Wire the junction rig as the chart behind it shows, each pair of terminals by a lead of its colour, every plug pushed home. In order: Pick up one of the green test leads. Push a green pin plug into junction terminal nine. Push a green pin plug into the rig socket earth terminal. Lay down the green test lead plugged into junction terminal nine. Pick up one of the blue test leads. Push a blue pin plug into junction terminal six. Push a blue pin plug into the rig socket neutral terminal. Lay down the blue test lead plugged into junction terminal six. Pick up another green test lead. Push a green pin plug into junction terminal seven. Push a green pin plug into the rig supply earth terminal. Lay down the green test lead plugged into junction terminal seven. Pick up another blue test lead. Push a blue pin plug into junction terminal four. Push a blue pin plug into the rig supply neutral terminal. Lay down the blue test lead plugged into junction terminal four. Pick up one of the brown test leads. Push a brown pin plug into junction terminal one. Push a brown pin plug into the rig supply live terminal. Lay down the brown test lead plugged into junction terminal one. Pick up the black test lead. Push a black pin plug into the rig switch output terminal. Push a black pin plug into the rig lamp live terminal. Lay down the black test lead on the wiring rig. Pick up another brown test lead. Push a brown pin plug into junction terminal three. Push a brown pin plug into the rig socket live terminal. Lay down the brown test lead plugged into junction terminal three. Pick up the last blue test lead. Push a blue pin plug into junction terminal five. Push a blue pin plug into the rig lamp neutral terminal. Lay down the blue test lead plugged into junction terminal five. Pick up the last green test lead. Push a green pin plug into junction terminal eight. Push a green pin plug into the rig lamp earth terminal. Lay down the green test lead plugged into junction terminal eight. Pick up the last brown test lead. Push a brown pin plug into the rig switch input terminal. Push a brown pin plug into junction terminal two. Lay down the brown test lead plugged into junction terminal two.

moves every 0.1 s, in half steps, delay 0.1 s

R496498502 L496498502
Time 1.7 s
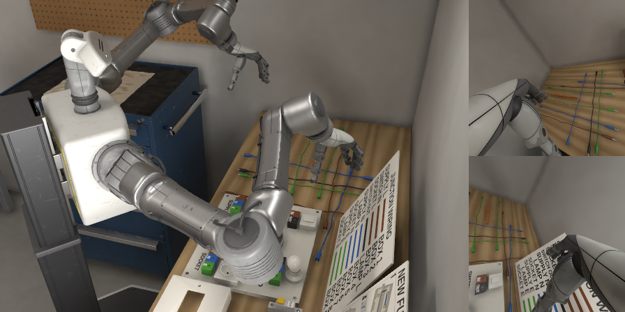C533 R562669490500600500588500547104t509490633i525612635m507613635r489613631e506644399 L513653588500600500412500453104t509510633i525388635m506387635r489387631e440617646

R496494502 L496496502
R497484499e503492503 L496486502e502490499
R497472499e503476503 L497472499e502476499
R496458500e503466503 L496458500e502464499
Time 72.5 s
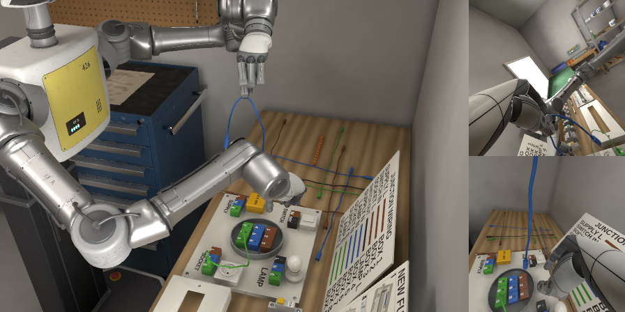C533 R526685477479594529581500559014t515529634i517572636m507547581r489543571e436648414 L508615489495594466514535593000t519454623i519441625m507452568r489454560e506618605

Lt502483492
Lt502483492
Lt502483492
Lt502483491
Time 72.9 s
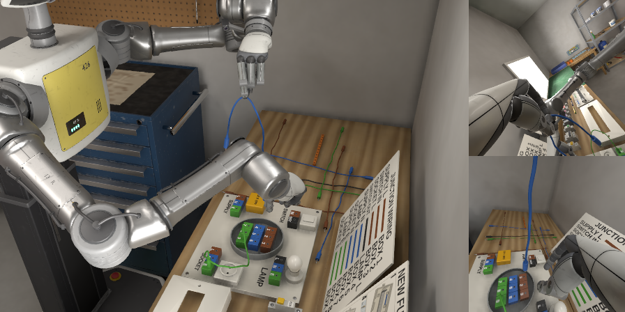C533 R526685477479594529581500559014t515529634i517572636m507547581r489543571e436648414 L508615489495594466514535593000t519454623i519441625m507452568r489454560e506618605

Lt502483491
Lt502483492
Lt502483492
Lt502483492
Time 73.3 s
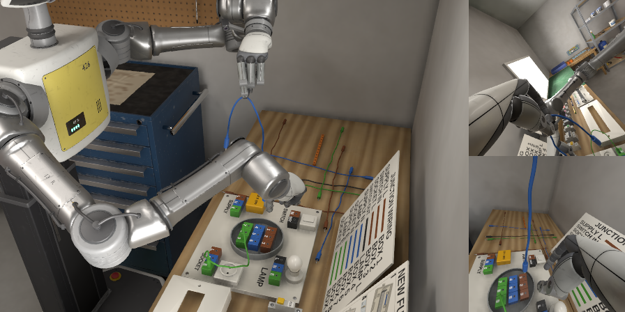C533 R526685477479594529581500559014t515529634i517572636m507547581r489543571e436648414 L508615489495594466514535593000t519454623i519441625m507452568r489454560e506618605

Lt502483492
Lt502483492
Lt502483492
Lt502483491
R492496506t500498500i500502500 Lt502483491
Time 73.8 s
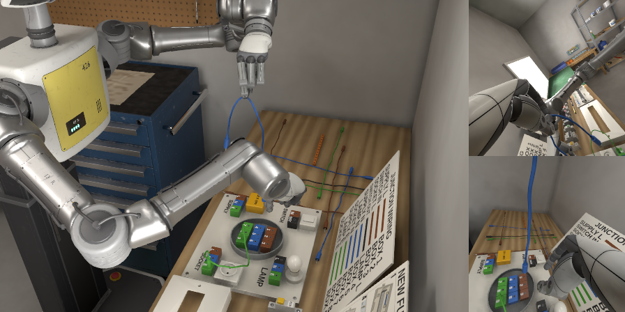C533 R526685477479594529581500559014t515529634i517572636m507547581r489543571e436648414 L508615489495594466514535593000t519454623i519441625m507452568r489454560e506618605

R482492519496500500500t499495500i499505500 Lt502483492
R474490531494500501500t499496500 Lt502483492
R467490540494498501500 Lt502483492
R470494537496498500500 Lt502483492
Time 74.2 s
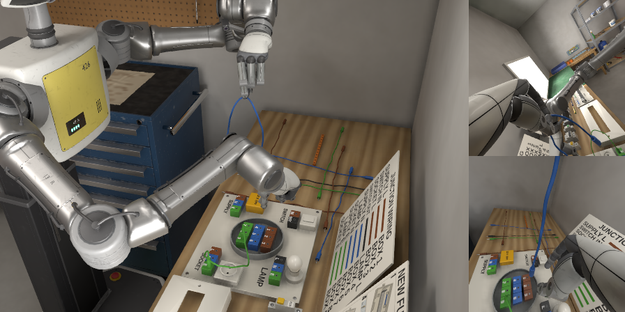C533 R522683483479594525580502560020t514525635i516576636m507547581r489543571e435648414 L508615489495594466514535593000t519454623i519441625m507452568r489454560e506618605

R477496527 Lt502483492
R487498514 Lt502483491
Lt502483491
Lt502483492
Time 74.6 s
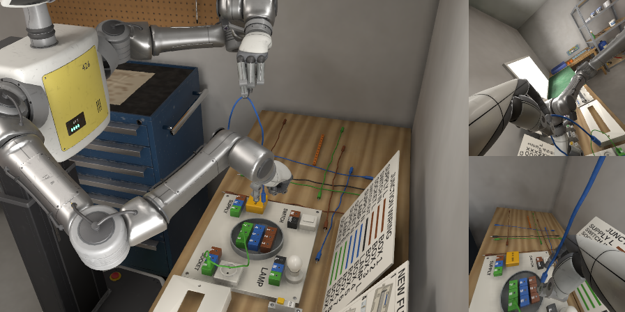C533 R519683486479595524580502560020t514525635i516577636m507547581r489543571e435649414 L509615489495594466514535593000t519454623i519441625m507452568r489454560e506618605

R498498501 Lt502483492
Lt502483492
R497498499501500502500t501506500i500494500 Lt502483491
R496500495504502505500t501507500i500493500 Lt502483491
R495500493506502504500t501507500i500492500 Lt502483492
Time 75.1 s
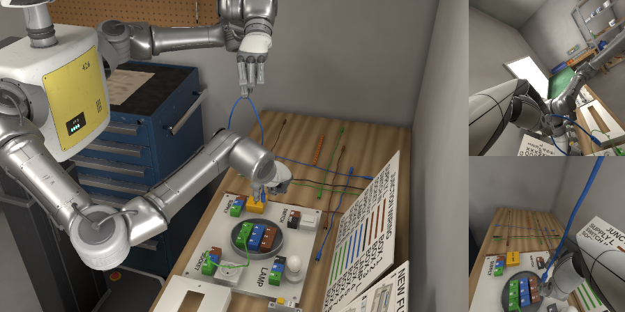C533 R519683486478594526580503560014t515530635i516572636m507547581r489543571e435649414 L508615489495594466514535593000t519454623i519441625m507452568r489454560e506618605

R496500495503500503500t501505500i501492500 Lt502483492
Rt501505500i501492500 Lt502483492
Rt501505500i501492500 Lt502483491
Rt501505500i501492500 Lt502483491
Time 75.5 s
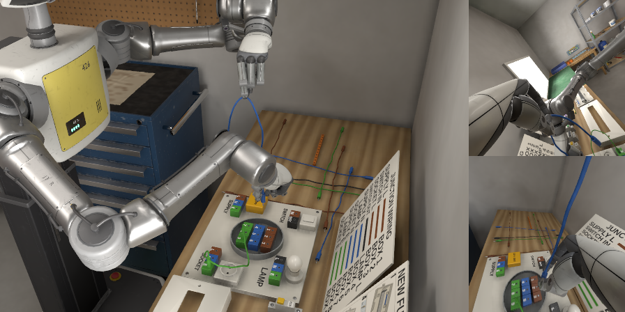C533 R518683485476593527580503560003t516536635i517563636m507547581r489543571e434649414 L508615489495594466514535593000t519454623i519441625m507452568r489454560e506618605

Rt500503500i501492499 Lt502483492
Rt501514495i503484493m500500498r500500499 Lt502483492
Rt503529488i505472486m500500496r500500497 Lt502483492
R498498501t505540479i508464477 Lt502483491
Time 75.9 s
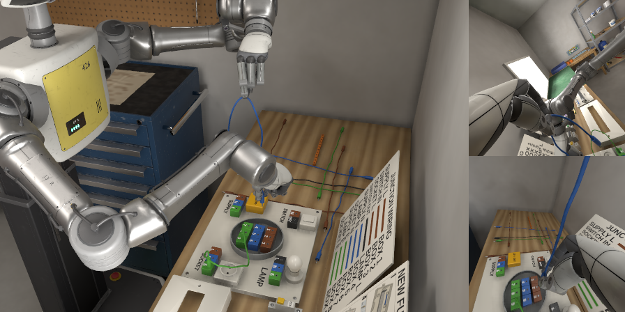C533 R518683486476593527580503560000t516537634i518559636m507547579r489543570e434649414 L508615489495594466514535593000t519454623i519441625m507452568r489454560e506618605

Rt505539480i507464478m500500497r500500497 Lt502483491
Rt505538480i507463478m500500497r500500497 Lt502483492
Rt505537481m500500497r500500497 Lt502483492
Rt505537481m500500497r500500497 Lt502483492
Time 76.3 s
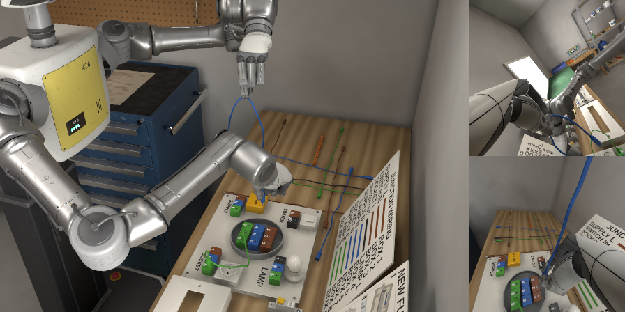C533 R519683486476593527580503560000t517539634i518559636m507547574r489544566e435649414 L508615489495594466514535593000t519454623i519441625m507452568r489454560e506618605

Rt505537481m500500497r500501497 Lt502483491
Rt505537481m500500497r500501497 Lt502483491
R493500503500502500500t505537481m500500497r500501497 L498504505t502483492
R483504507501506497500t505537481m500500497r500501498 L502516514t502483492
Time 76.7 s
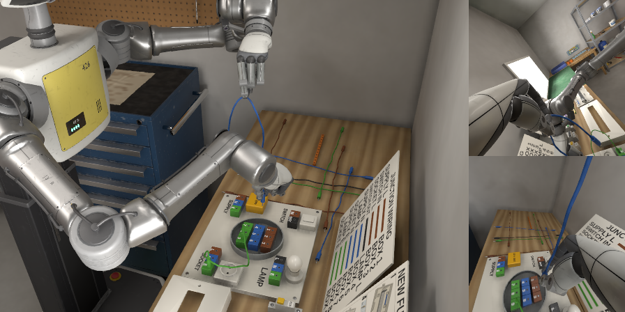C533 R518683486476593527580503559000t517539634i518559636m507548571r489545562e434649414 L509615489495594466514535593000t519454623i519441625m507452568r489454560e506619605

R477516512501510497500t505537481m500501497r500501498e479516492 L509536527t502483492
R473532514503514497500t505537481r500502499 L519562533t502483491
R478544514503512497500t505537481 L533582536t502483491
R486554508503510497500t505537481 L546594531t502483492
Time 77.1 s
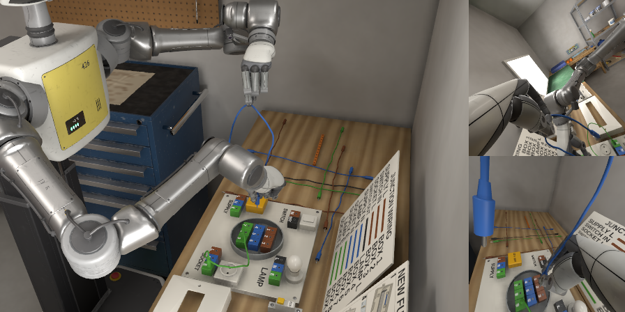C533 R514689488481593530585501552000t517539634i518559636m507549568r489547560e429655412 L513627495495594466514535593000t519454623i519441625m507452568r489454560e503626613

R494556502501508497500t505537481 L554594525t502483492
R496558500501508497500t505537481 L558598523t502483492
R496556500501506497500t505537481 L552594521t502483492
R496556500501506497500t505537481 L545588520t502483492
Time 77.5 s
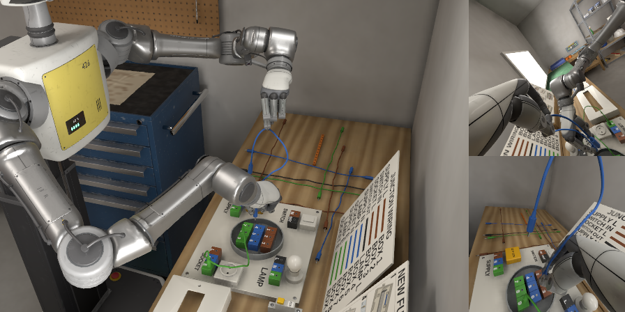C533 R514701489484593532588499548000t517539634i518559636m507549568r489547560e425663413 L525647500494594466514535593000t519454623i519441625m507452568r489454560e500637616

R496552500499506498500t505537481 L532574515t502483491
R497546499501506497500t505537481 L514558507t502483491
R497536499501504497500t505537481 L501538502t502483492
R497524499t505537481 L497524499t502483492
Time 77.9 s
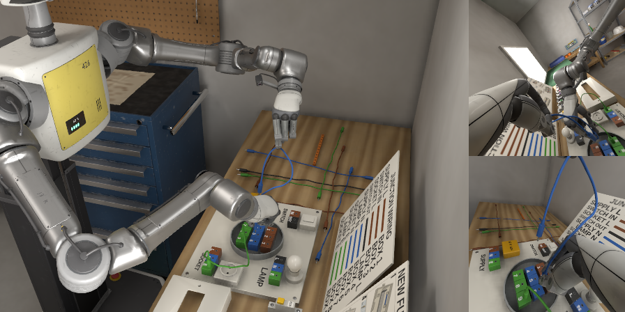C533 R514712489486593533589497545000t517539634i518559636m507549568r489547560e421669416 L530660502494594466514535593000t519454623i519441625m507452568r489454560e498644617

R497512499499502498500t505537481 L496512500t502483492
Rt505537481 L496504500t502483491
Rt505537481 Lt502483491
Rt505537481 Lt502483492
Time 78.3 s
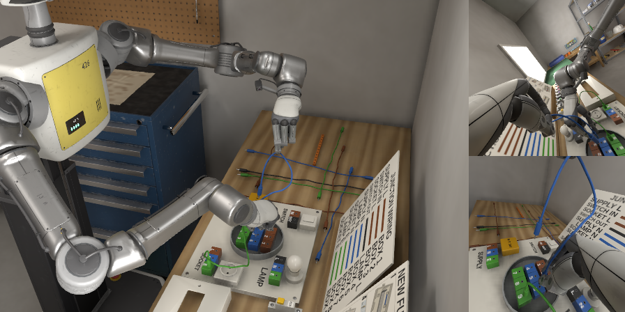C533 R514713489487593533590497544000t517539634i518559636m507549568r489547560e421670416 L529662502495594466514535593000t519454623i519441625m507452568r489454560e497645617

Rt505537481 Lt502483492
Rt505537481 Lt502483492
Rt505537481 Lt502483491
Rt505537481 Lt502483491
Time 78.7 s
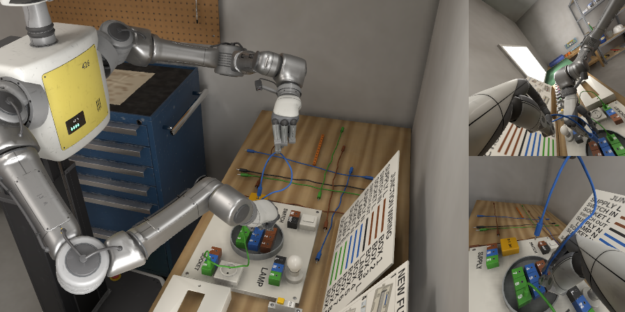C533 R514713489487594533590497544000t517539634i518559636m507549568r489547560e421670416 L529662502495594466514535593000t519454623i519441625m507452568r489454560e497645617

Rt505537481 Lt502483492
Rt506537481 Lt502483492
R496502502t506537481 L497498499t502483492
R496510502t506537481 Lt502483491
R496516502501500502500t506537481 Lt502483491
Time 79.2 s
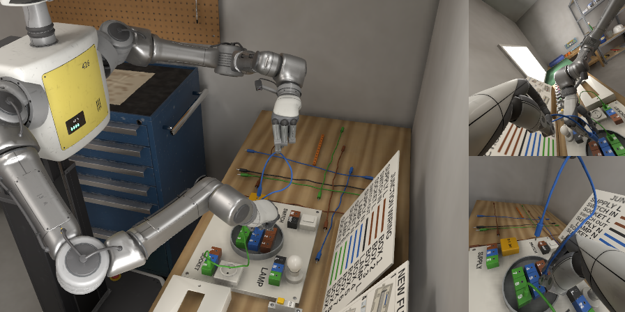C533 R513714489487594533590497544000t517539634i518559636m507549568r489547560e421670416 L529662502495594466514535593000t519454623i519441625m507452568r489454560e498645617

R498520501t506537481 Lt502483492
R498518501t506537481 Lt502483492
R497516499t506537481 Lt502483492
R497514499t506537481 Lt502483491
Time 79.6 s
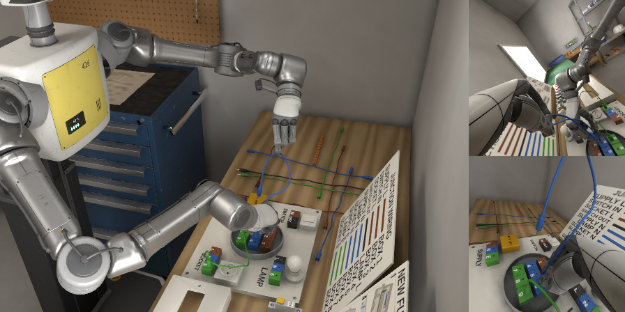C533 R514718489486593533590497544000t517539634i518559636m507549568r489547560e420672417 L529662502495594466514535593000t519454623i519441625m507452568r489454560e498645617

R496512500t506537481 Lt502483491
R498506501t506537481 Lt502483492
R497504499t506537481 Lt502483492
R497502499t506537481 Lt502483492
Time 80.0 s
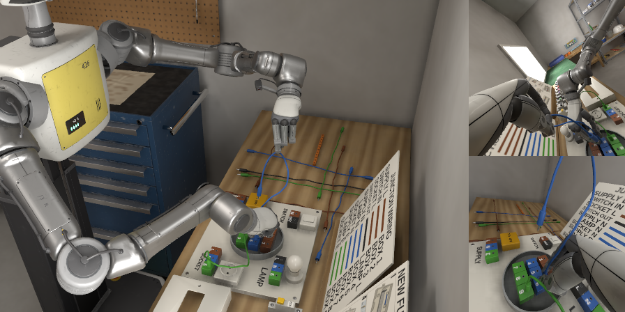C533 R513720489486593533590497544000t517539634i518559636m507549568r489547560e420672418 L529662502495594466514535593000t519454623i519441625m507452568r489454560e498645617

Rt506537481 Lt502483491
Rt505538481i508461477 Lt502483491
R497502499t505540479i508459475 Lt502483492
R497508499t506541478i509458474 Lt502483492
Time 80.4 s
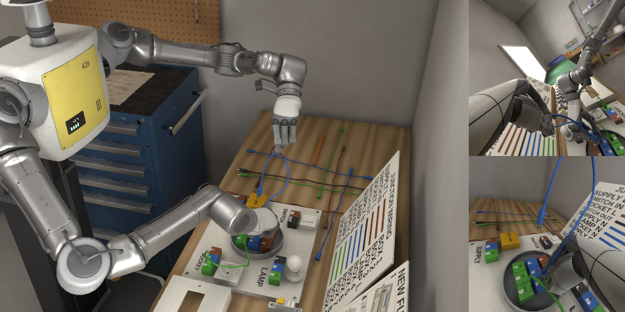C533 R513720489486593533590497544000t517539634i518560636m507549568r489547560e420672418 L529662502495594466514535593000t519454623i519441625m507452568r489454560e498645617

R496514500t506541478 Lt502483492
R495516498t506541478 Lt502483491
R494520496t505540478 Lt502483491
R494524496t505540478 Lt502483492
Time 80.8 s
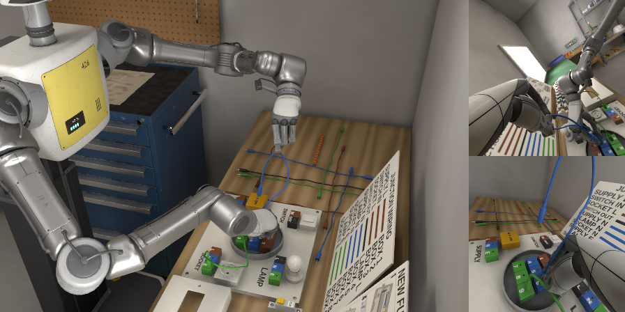C533 R513722489487593534590497544000t517539634i518560636m507549568r489547560e420673418 L529662502495594466514535593000t519454623i519441625m507452568r489454560e498645617

R494522496t505540479 Lt502483492
Rt505540479 Lt502483492
Rt505540479 Lt502483491
Rt505540479 Lt502483491
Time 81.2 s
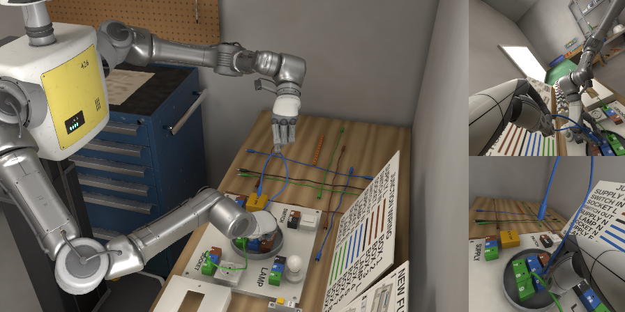C533 R513723489487593534590496544000t517540633i518560636m507549568r489547560e420674418 L529662502495594466514535593000t519454623i519441625m507452568r489454560e498645617

Rt505540479 Lt502483492
R497516497t505535483i508461479 Lt502483492
R497508499t503528488i506468485m500500499r500500499 Lt502483492
R497502499t502520493i504476490 Lt502483491
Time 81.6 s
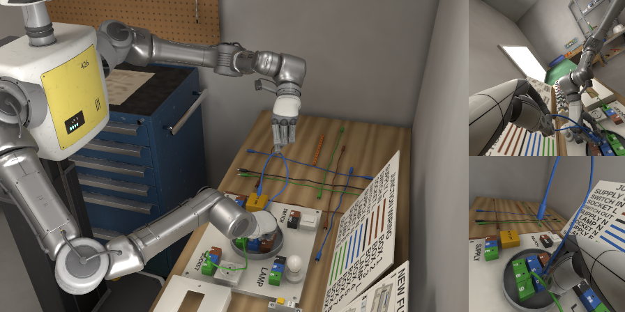C533 R513723489487593534590497544000t517540633i518560636m507549568r489547560e420673418 L529662502495594466514535593000t519454623i519441625m507452568r489454560e498645617

R498498501t501515495i503482493 Lt502483491
R498496501t501512497i502485495 Lt502483492
R498494501t501511497i502487496 Lt502483492
Rt501510498i501489497r500500501 Lt502483492
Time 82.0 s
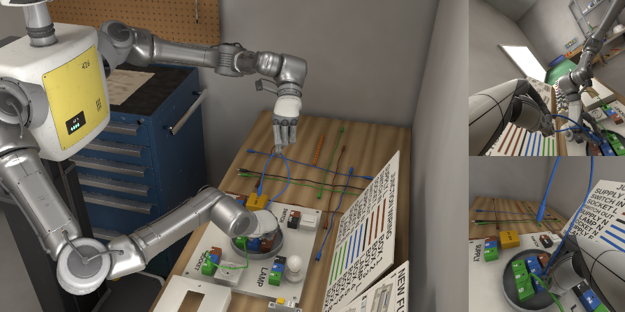C533 R514722489486593533590497544001t516537635i517560636m507549567r489547559e420673418 L530662502495594466514535593000t519454623i519441625m507452568r489454560e498645617

R497494499t501509498i502490497m500500501 Lt502483491
Rt501509498i501491497m500500502r500499502 Lt502483491
Rt501508498m500499503r500499502 Lt502483492
Rt501508498m500499503r500499503 Lt502483492
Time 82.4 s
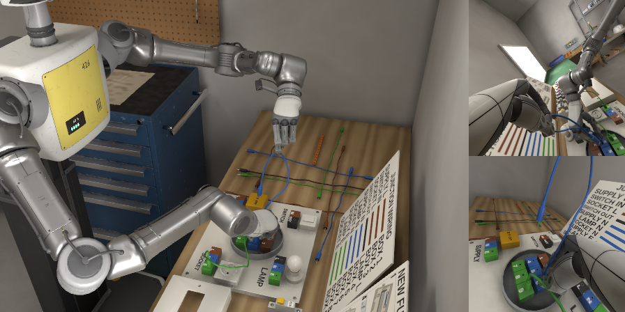C533 R514722489486593533590498544001t516537635i517560637m507549568r489546561e420673418 L530662502495594466514535593000t519454623i519441625m507452568r489454560e498645617

Rt501508498m500499503 Lt502483492
Ri501492498m500500503r500499502 Lt502483491
R497494499t501507498r500499502 Lt502483491
Lt502483492
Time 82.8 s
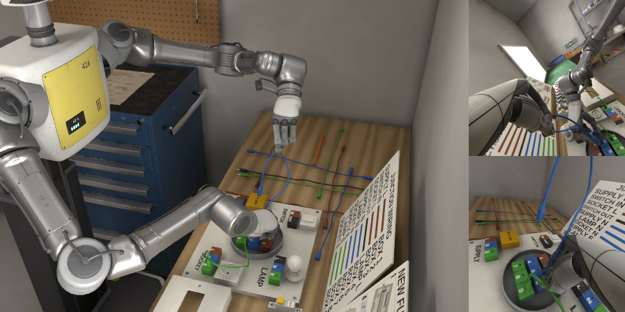C533 R514722489486593533590498544001t516537635i517560637m507548572r489545564e420673418 L529662502495594466514535593000t519454623i519441625m507452568r489454560e498645617

Rm500500501 Lt502483492
R497496499 Lt502483492
Rr500500501 Lt502483491
Rm500500501 Lt502483491
Rt501505498i501495498m500500502r500500501 Lt502483492
R497494499t500499499i500503499m500499504r500499503 Lt502483492
R499486494t499494500i499510499m499499505r500499505 Lt502483492
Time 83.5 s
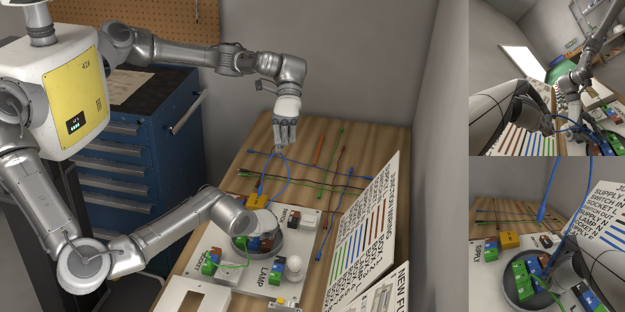C533 R513722489486593533590497544001t516537635i517561637m507547575r489545566e420673418 L529662502495594466514535593000t519454623i519441625m507452568r489454560e498645617

R503474486t499493500i499511499m499500504 Lt502483491
R506454478500502500500 L495498493t502483491
R509434470500504500500m500500501r500500501 L494498485t502483492
R506420463498508501500i500501500 L490498472t502483492
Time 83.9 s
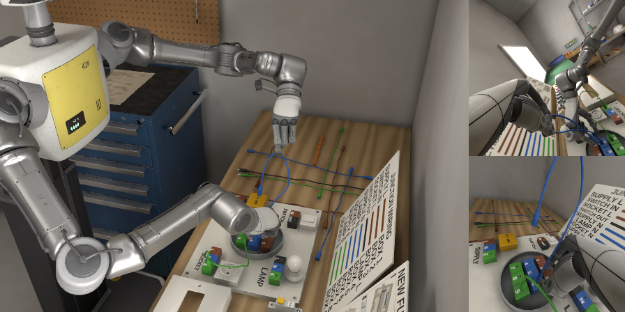C533 R515715485487593533590497543013t515530635i517571635m506547580r489544571e421668415 L529662501495594466514535593000t519454623i519441625m507452568r489454560e498645616

R502416458499510503500 L486498456t502483492
R495422448499512503500e494454461 L479498440t502483491
R488430436501512502500 L475498426t502483491
R484446431501512502500 L474498420t502483492
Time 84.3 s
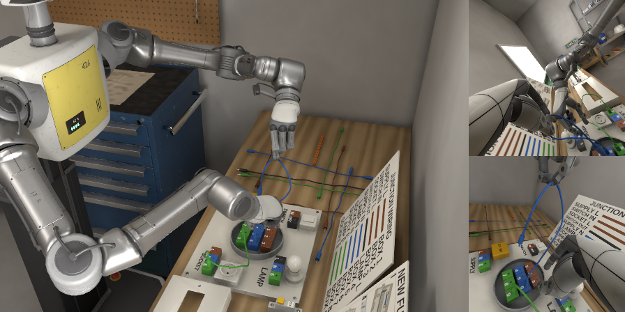C533 R515698476489594533593499536013t515529634i517572635m507547580r489544571e419660406 L526662492494594466514535593000t519454623i519441625m507452568r489454560e500646607

R481462434502512504500 L475496421t502483492
R485476450499508503500 L480496437t502483492e510496446
R489486468498504501500 L481498451t502483491
R495492487 L487498469t502483491
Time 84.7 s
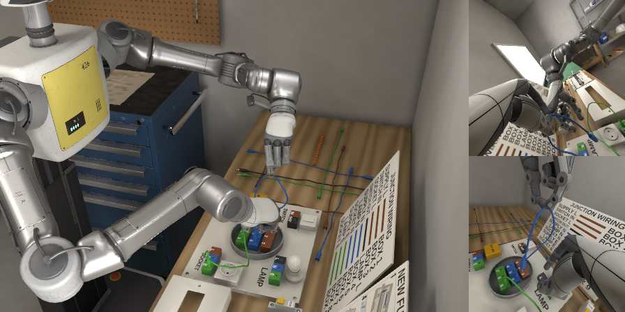C533 R512691463490593534596500529013t515529634i517572635m507547580r489544571e413655401 L522662476494594466514534593000t519454623i519441625m507452568r489454560e502645596

L492498482t502483492
L497498493t502483492
R498498501 Lt502483492
Lt502483491
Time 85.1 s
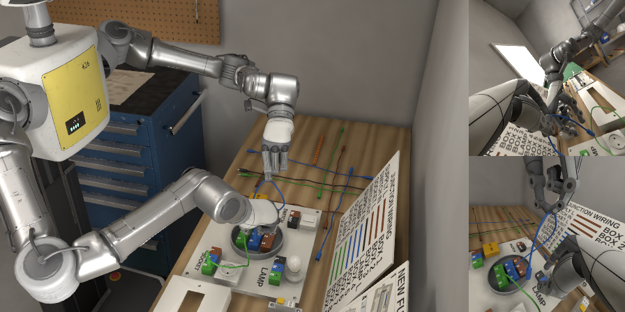C533 R512691462490593534596500529013t515529634i517572635m507547580r489544571e413655400 L521662472495594466514534593000t519454623i519441625m507452568r489454560e502646593

Lt502483491
Lt502483492
Lt502483492
R499500503 Lt502483492
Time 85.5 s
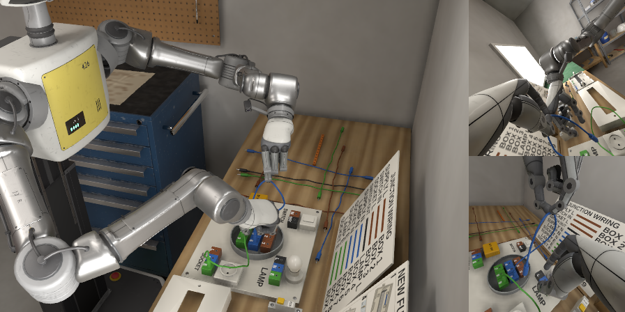C533 R512691462490593534596500529013t515529634i517572635m507547580r489544571e413655400 L521662472495594466514535593000t519454623i519441625m507452568r489454560e502646593

R500500504 Lt502483491
Lt502483491
Lt502483492
Lt502483492
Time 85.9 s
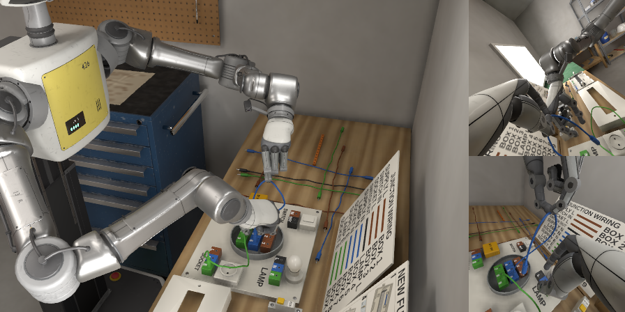C533 R512691462490593534596500529013t515529634i517572635m507547580r489544571e413655400 L521662473495594466514535593000t519454623i519441625m507452568r489454560e502646593

Lt502483492
Lt502483491
Lt502483491
Lt502483492
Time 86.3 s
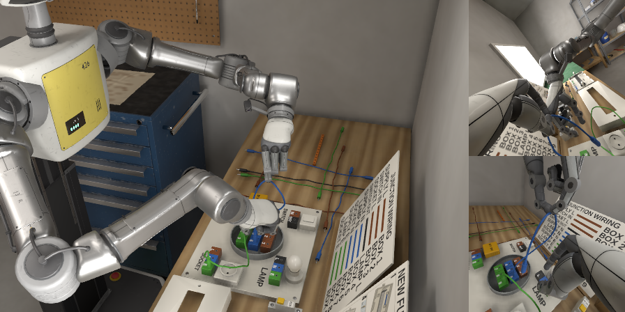C533 R512691462490593534596500529013t515529634i517572635m507547580r489544571e413655400 L521662473495594466514535593000t519454623i519441625m507452568r489454560e502646593

Lt502483492
R498500505502500504500t500498500i500502500 Lt502483492
R496500517499502509500t499496500i499505500 Lt502483491
R494500533498502516500 Lt502483491
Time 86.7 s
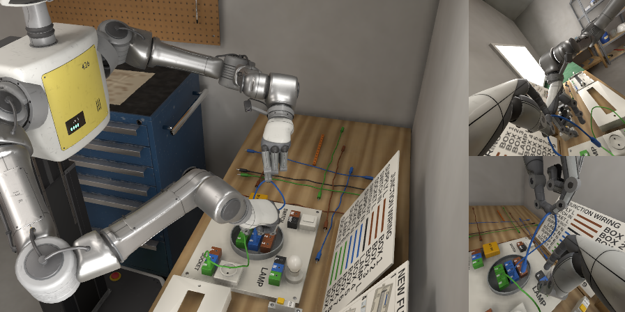C533 R512691463488593535596502529015t515528634i517572635m507547580r489544571e414655401 L521662473495594466514535593000t519454623i519441625m507452568r489454560e502646593

R492502553497500519500 Lt502483492
R490502559499500518500i500501500 Lt502483492
R490500548498500512500 Lt502483492
R490496528 Lt502483491
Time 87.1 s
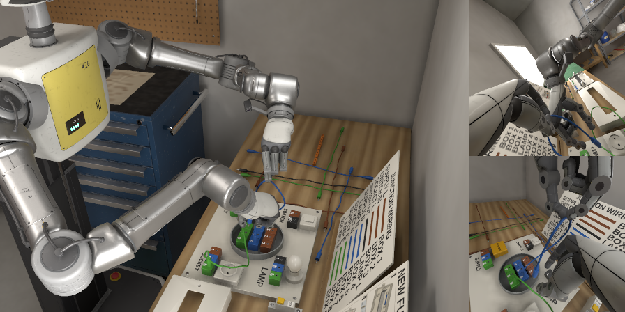C533 R510692473477591534595514528020t514526635i516576636m507547580r489544571e421654405 L521662473495594466514535593000t519454623i519441625m507452568r489454560e502646593

Lt502483491
R497498503 Lt502483492
R498500501 Lt502483492
L498498501t502483492
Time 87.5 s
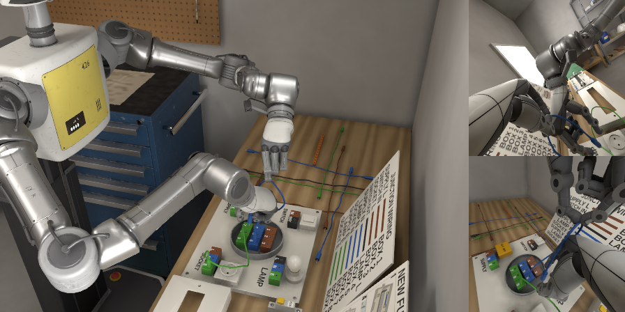C533 R510692475476591533595515528020t514525635i516576636m507547580r489544571e422655406 L521662473495594466514535593000t519454623i519441625m507452568r489454560e502646593

R498498501502500499500t501504500i500497500 Lt502483491
R500496500506500498500t501506500i500495500 Lt502483491
R500498500507500497500t501506500i500495500 Lt502483492
R501498502506500498500t501505500i500494500 Lt502483492
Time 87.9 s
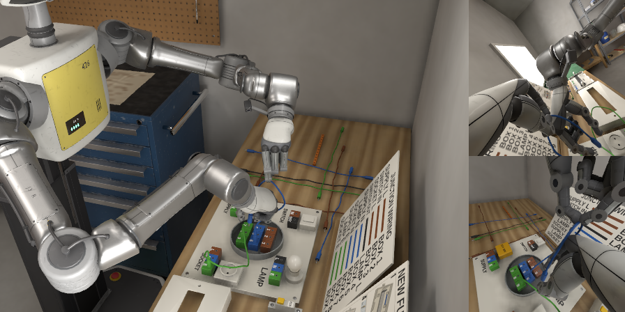C533 R510692475477591535595513528014t515530635i517573636m507547580r489544571e421656405 L521662473495594466514535593000t519454623i519441625m507452568r489454560e502646593

R499498503t501504500i500494500 Lt502483492
Rt501505500i500494500 Lt502483491
Rt501505500i501494500 Lt502483491
Rt501505500i501494500 Lt502483491
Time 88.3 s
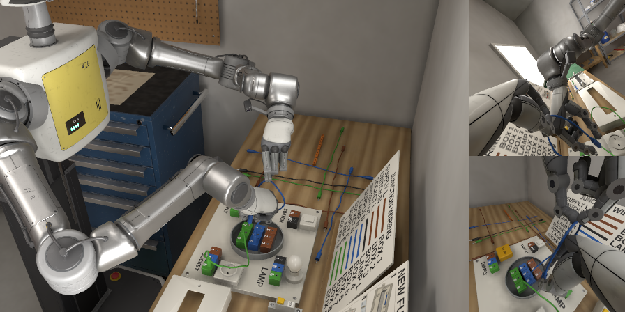C533 R510692475478590537595512529004t516536635i517566636m507547580r489544571e420656405 L521662473495594466514535593000t519454623i519441625m507452568r489454560e502646593

Rt501505500i501494500 Lt502483492
Rt500504499i500495499 Lt502483492
Rt502518493i503481492m500500498r500500498 Lt502483492
Rt504531485i506469483m500500496r500500497 Lt502483491
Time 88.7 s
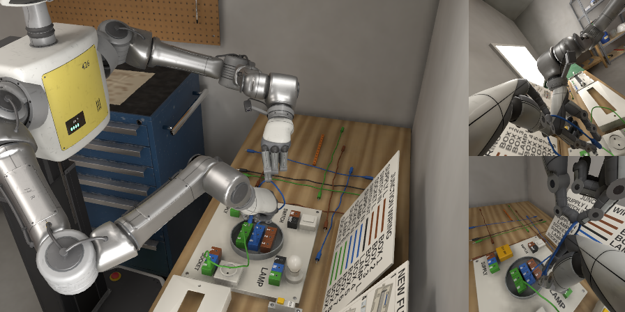C533 R510692475478590537595512529000t516538635i517562636m507547580r489544571e420656405 L521662472495594466514535593000t519454623i519441625m507452568r489454560e502646593

Rt505538480i508464479r500500497 Lt502483491
Rt505537481i507465480m500500497r500500497 Lt502483492
Rt505537481m500500497r500500497 Lt502483492
Rt505537481m500500497r500500497 Lt502483492
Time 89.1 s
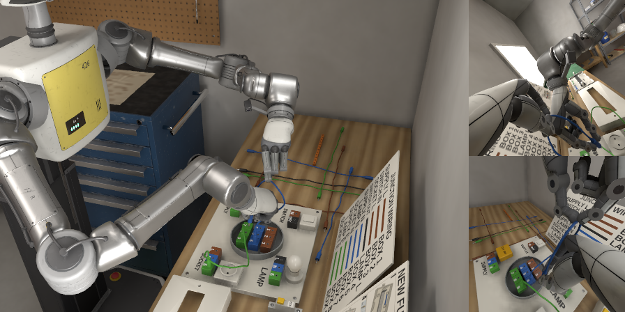C533 R510692475478590537595512529000t517540634i517561635m507547576r489544567e420656405 L521662473495594466514535593000t519454623i519441625m507452568r489454560e502646593

Rt504537481m500500497r500501497 Lt502483491
R492498501t504537481i507464480m500500497r500501497 L491500504t502483491
R476498499499504498500t504537481m500500497r500501497 L477508512t502483492
R456496499498508494500t504537481m500500497r500501497 L457516521t502483492
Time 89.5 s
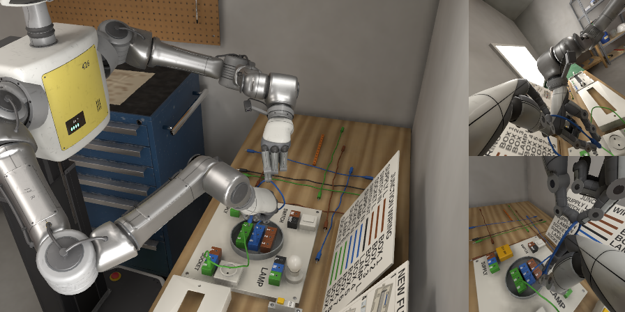C533 R509692475478590537595512528000t517540634i518561635m507547572r489545563e419656405 L520662473495594466514535593000t519454623i519441625m507452568r489454560e502646594

R434496498499512492500t504536481i507464479m500500497 L437524531t502483492
R420496497499514492500t504536481m500501497r500501498 L422530537t502483491
R416498497499514492500t504536481r500501499 L419536539t502483491
R422508496496514491500t504536482 L423544539500500500500t502483492
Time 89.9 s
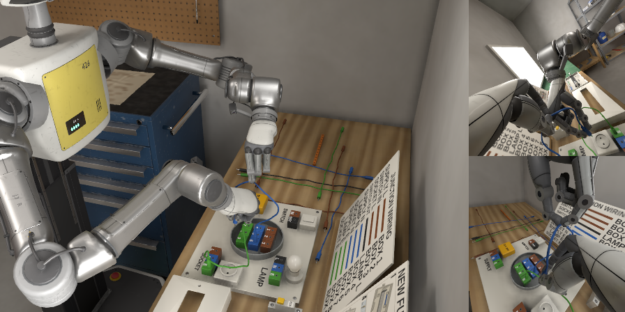C533 R496691474486592537598507519000t517540634i518561635m507548568r489546560e404661399 L507668479495594466514535593000t519454623i519441625m507452568r489454560e498654604

R432528499496516491500t504536482 L434564539t502483492
R448548500499516492500t504536482 L450582536t502483492
R470566500499512494500t504536481 L474596535t502483491
R487572501498510496500t504536481 L488596529t502483491
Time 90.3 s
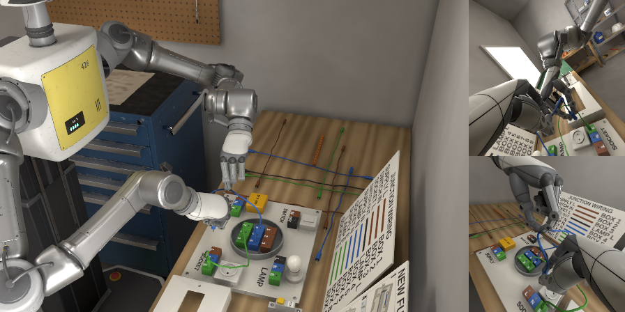C533 R484698474497593537600500508000t517540634i518561635m507548568r489546560e390671400 L495682487495594466513535593000t519454623i519441625m507452568r489454560e490664613

R496570502498508496500t504536482 L496582517t502483492
R499556503498506496500t504536482 L498560505t502483492
R498538501498504496500t504536482 L498538501t502483492
R498520501t504536482 L498520501t502483491
